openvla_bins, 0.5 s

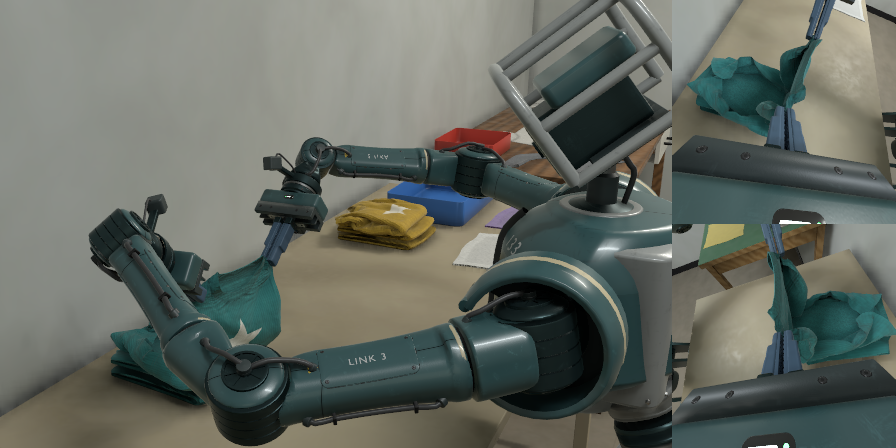R -109 55 1389, -35 82 -47, -88 -11 46, 3. L -208 102 1240, 31 40 86, 92 8 -37, 3. Base. Camera 676, 0 -95 -30

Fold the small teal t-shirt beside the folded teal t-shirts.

91 120 144 120 174 123 6 92 119 147 120 93 97 7 128 128 128
